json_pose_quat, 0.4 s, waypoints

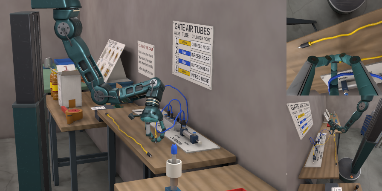R 469 -164 46, 9 3 -100, 48 87 7, 4, tips 0 -5 148, 6 3 148, -17 10 152. Base. Camera 399 -2044 697, 1 97 -23, 100 -1 -1
{"arm": {"position": [0.469, -0.164, 0.046], "rotation": [0.040, 0.251, 0.967, 0.026], "gripper": 0.004, "thumb": [0.000, -0.005, 0.148], "index": [0.006, 0.003, 0.148], "middle": [-0.017, 0.010, 0.152]}, "base": [0.000, 0.000, 0.000]}

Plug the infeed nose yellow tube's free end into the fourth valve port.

{"arm": {"position": [0.489, -0.089, 0.066], "rotation": [0.184, 0.267, 0.919, 0.225], "gripper": 0.037, "thumb": [0.000, 0.020, 0.128], "index": [-0.025, -0.015, 0.116], "middle": [0.026, -0.016, 0.112]}}
